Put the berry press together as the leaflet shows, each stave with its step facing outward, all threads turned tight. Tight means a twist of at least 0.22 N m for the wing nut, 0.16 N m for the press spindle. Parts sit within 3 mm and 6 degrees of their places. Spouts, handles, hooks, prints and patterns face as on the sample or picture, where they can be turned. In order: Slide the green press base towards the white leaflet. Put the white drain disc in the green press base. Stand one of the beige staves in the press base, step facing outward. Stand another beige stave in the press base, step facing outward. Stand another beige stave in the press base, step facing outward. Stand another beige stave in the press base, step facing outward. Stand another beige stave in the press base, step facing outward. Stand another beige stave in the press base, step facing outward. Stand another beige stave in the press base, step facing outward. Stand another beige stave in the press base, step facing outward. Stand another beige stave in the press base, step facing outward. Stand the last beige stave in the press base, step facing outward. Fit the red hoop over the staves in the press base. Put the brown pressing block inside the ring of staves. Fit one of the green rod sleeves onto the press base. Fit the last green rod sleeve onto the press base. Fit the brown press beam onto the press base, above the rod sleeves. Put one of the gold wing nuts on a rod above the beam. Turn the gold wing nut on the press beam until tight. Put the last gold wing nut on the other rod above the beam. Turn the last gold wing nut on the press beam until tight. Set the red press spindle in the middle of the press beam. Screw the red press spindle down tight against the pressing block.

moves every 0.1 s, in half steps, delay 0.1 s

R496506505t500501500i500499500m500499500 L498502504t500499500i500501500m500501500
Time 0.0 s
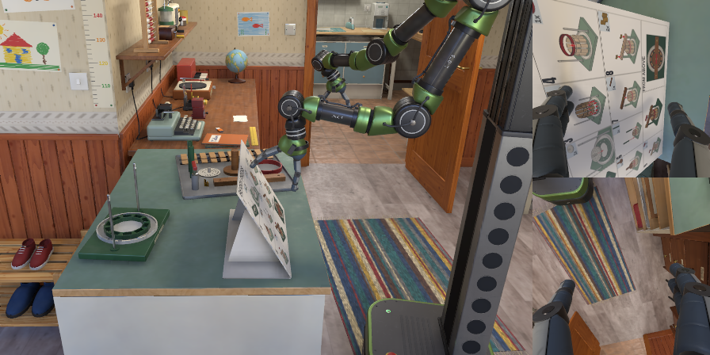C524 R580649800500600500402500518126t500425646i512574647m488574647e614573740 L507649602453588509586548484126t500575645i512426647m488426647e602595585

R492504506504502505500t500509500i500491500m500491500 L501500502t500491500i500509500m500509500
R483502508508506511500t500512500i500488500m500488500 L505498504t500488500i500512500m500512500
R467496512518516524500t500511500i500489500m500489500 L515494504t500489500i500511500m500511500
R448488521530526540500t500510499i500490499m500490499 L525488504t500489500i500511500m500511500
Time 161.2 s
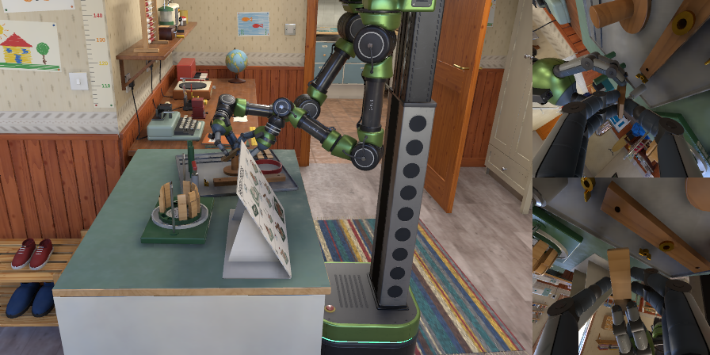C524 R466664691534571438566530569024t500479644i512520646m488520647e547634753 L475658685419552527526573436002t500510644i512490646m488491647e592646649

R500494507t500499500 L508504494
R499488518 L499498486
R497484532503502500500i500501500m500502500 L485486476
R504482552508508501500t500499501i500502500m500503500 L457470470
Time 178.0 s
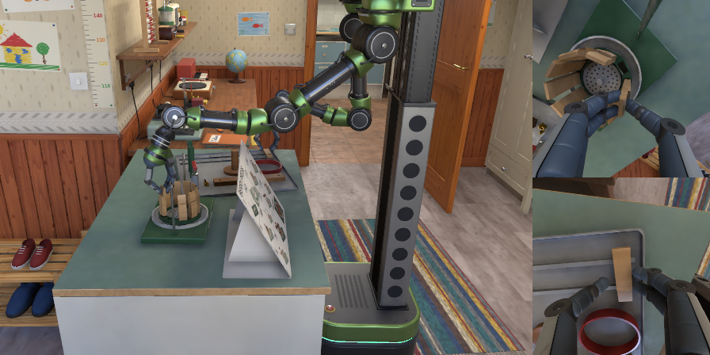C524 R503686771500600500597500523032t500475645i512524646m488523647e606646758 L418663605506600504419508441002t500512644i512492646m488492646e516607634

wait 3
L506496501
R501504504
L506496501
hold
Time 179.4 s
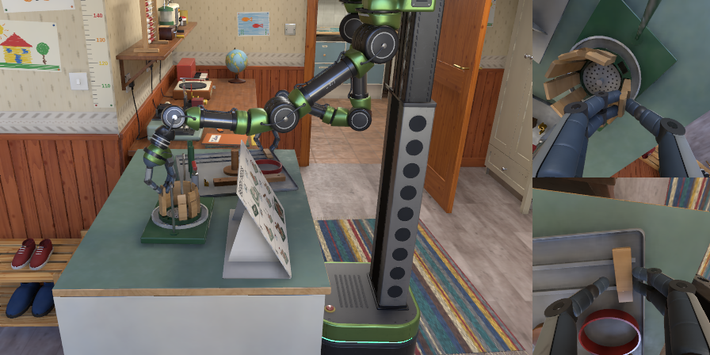C524 R502686771500600500597500523032t500475645i512524646m488523647e606646758 L417663605507600504419508441002t500512644i512492646m488492646e515607633

R502514499
R500514500 L507500502502496499500
R499512498
R494508499 L507502502
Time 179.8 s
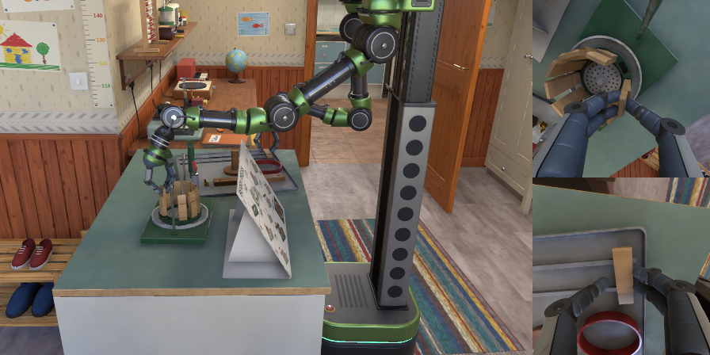C524 R502688770500600500597500523032t500475645i512524646m488523647e606646758 L417663605507600505420509440002t500512644i512492646m488492646e515606633

R492504499 L507502502502498499500
R490502500 L507504502
R490502500 L507504502
R490502500 L508506504
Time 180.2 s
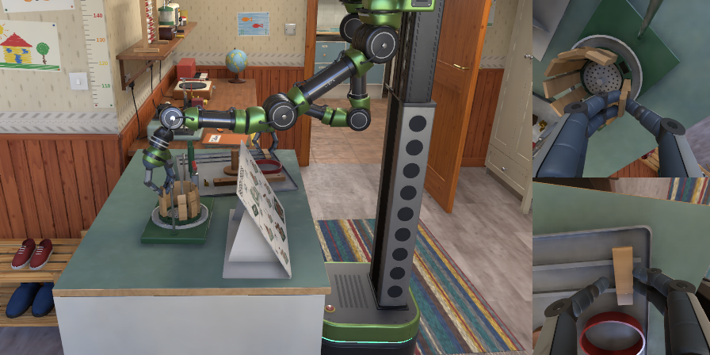C524 R501689770500600500597500523032t500475645i512524646m488523647e605646759 L417664605508599506421510440002t500512644i512492646m488492646e514605633

R493502500 L508506504
L508506504t500476487i500522488m500521488
R501504502 L510506503
R504506502 L510506503
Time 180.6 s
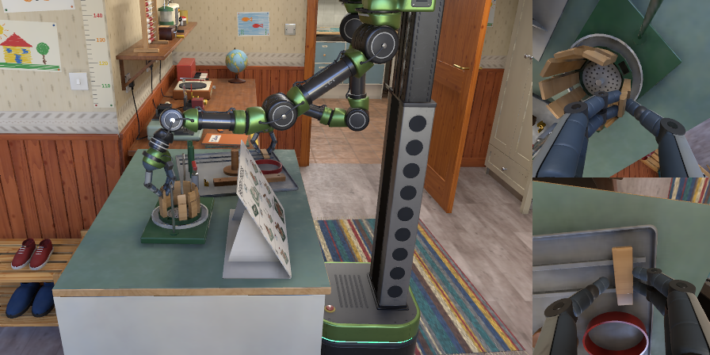C524 R499689769500600500597500523032t500475645i512524646m488523647e603646759 L417666605508599507421510440002t500512644i512492646m488492646e514605633

R505510504 L510506503
R505512504 L510506503
R504514502 L508504504
R504512502 L508502504
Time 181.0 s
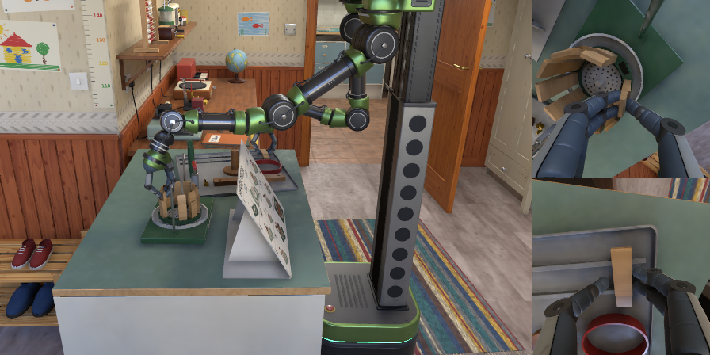C524 R499690770500600500597500523032t500475645i512524646m488523647e603646759 L417667605508599507421511440002t500512644i512492646m488492646e514605633

R502510503 L508500504
R502506503
hold
hold
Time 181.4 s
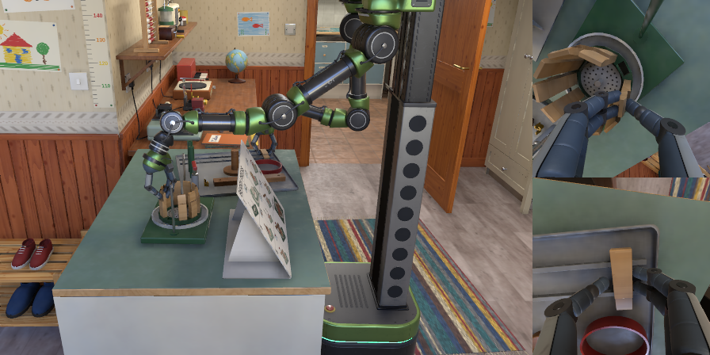C524 R499691770500600500597500523032t500475645i512524646m488523647e604646759 L417668605508599507421510440002t500512644i512492646m488492646e514605633

Rt500503500i500496500m500495499 L510498503t500481492i500517492m500516492
R502502503m500494499 Lt500494498i500506498m500506498
Rt500503501i500496501m500494500 Lt500501500i500499500m500499500
Rt500503501i500496500m500495500 L510496503t500502500i500498500m500498500
R502496503t500504500i500495500m500495500 L510490503t500503499i500497499m500497499
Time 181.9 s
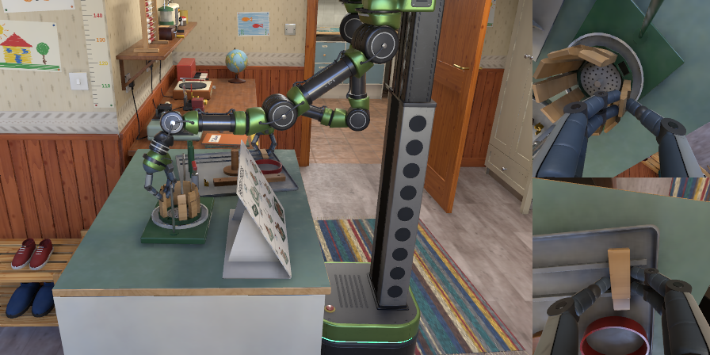C524 R499691770500600500597500523024t500478646i512520647m488518647e604646759 L417668605508599507421510440007t500514645i512490647m488490646e514605633

R503490500t500499500i500497500m500500499 L508478504t500503499i500496499m500496499
R502478499499498498500t500511496i500492497m500492497 L509458506t500511500i500487500m500488500
R501468492496496498500t500521491i500485494m500484494 L516438511t500508501m500489501
R498460477492488496500t500529486i500479491m500478491 L530424527
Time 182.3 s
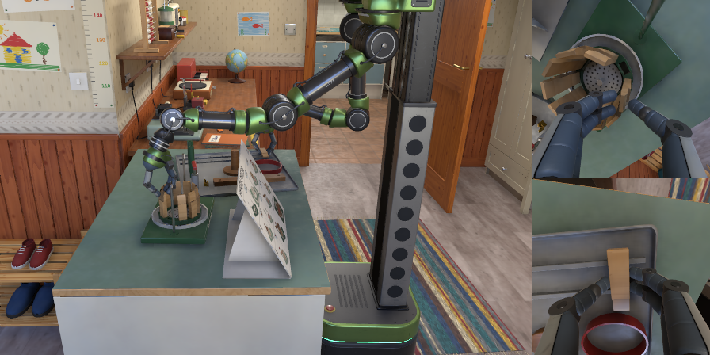C524 R499688769501600499597500524021t500479645i512518647m488517646e603646759 L418663605508599506421510440024t500523645i512481646m488481646e515606633

R492458459486480495500i500479491 L550418547
R487462440482472493500t500526488 L572428569
R486466428478468491500m500477490 L587442582498502501500
R484470422476464491500 L598458594496508505500
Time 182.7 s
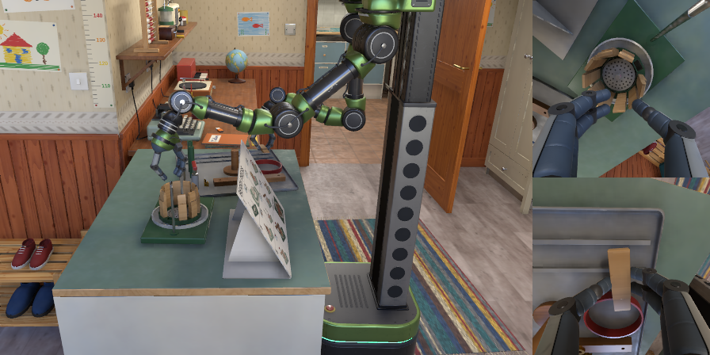C524 R498682762504600493594499535020t500481644i512518647m488517646e599646760 L425652613507600506421510439029t500524645i512477647m488478646e519612636

R483472418474464489500 L604472599493514510500
R483474418474464489500 L607482602489524518500
R482474416474464489500 L611488604484532525500
R482474416474464489500 L612492603480538530500
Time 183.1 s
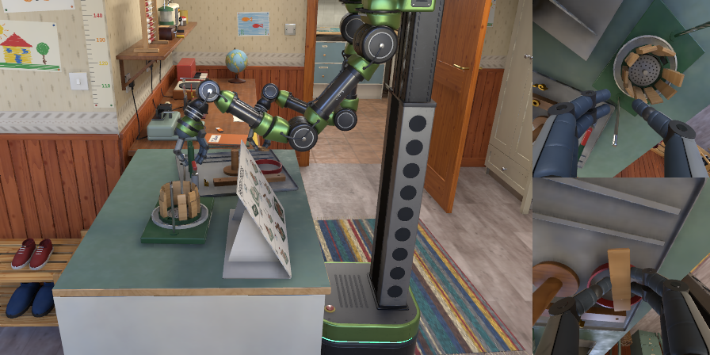C524 R495677748512597481585499553020t500481644i512518647m488517646e590646761 L441647628500600501416501446029t500524645i512477647m488478646e533627644

R484474415474464489500 L612496603480540533500
R484476415474464489500 L612500603480542533500
R482478413473464490500 L611502604481542534500
R481478414473464490500 L610504603481542534500
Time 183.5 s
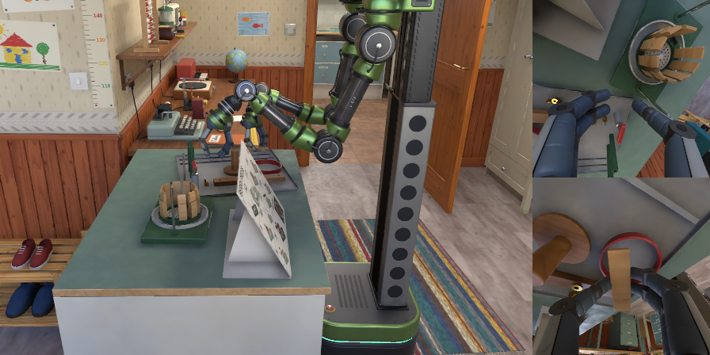C524 R492673733524593472572503569020t500481644i512518647m488517646e579645761 L458646645481598492408479468029t500524645i512477647m488478646e557640652

R481478414476464491500 L610506603479542536500
R481478414476464491500 L610510603479542536500
R482480413476464491500 L610512603479542536500
R482480413474464489500 L608514601481542534500
